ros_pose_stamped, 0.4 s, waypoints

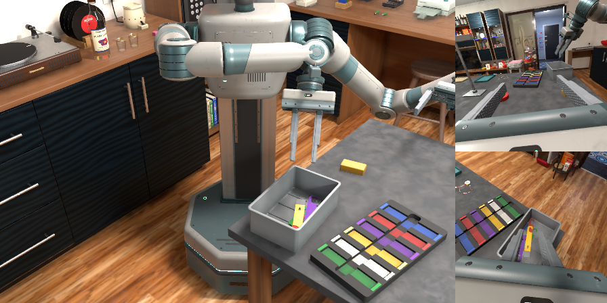R 622 168 177, 63 -9 -77, -16 -99 -1, 39. L 383 577 156, 83 -55 -7, -55 -83 3, 128. Camera 1592 73 837, -83 -8 -55, -7 100 -4
right_pose: {position: {x: 0.6222, y: 0.1682, z: 0.1772}, orientation: {x: 0.937, y: -0.075, z: 0.339, w: 0.023}}
right_gripper: {position: 0.0395}
left_pose: {position: {x: 0.3830, y: 0.5770, z: 0.1565}, orientation: {x: 0.703, y: -0.200, z: 0.650, w: 0.206}}
left_gripper: {position: 0.1280}

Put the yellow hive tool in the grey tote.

right_pose: {position: {x: 0.6195, y: 0.1688, z: 0.1835}, orientation: {x: 0.938, y: -0.076, z: 0.338, w: 0.024}}
left_pose: {position: {x: 0.3834, y: 0.5770, z: 0.1562}, orientation: {x: 0.703, y: -0.200, z: 0.650, w: 0.206}}
